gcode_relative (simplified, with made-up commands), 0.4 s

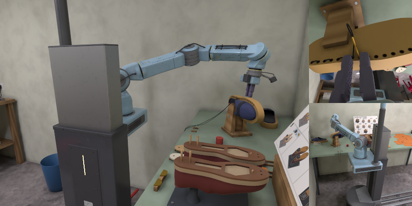R 250 -619 1013, -7 12 -99, -87 -49 0, 12. Base. Camera -826 -557 1222, 90 36 -24, 37 -93 -2

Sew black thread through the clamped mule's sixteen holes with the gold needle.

G91 G1 X-23.2 Y39.0 Z6.5 A-5.3 B3.7 C0.5 S12.0
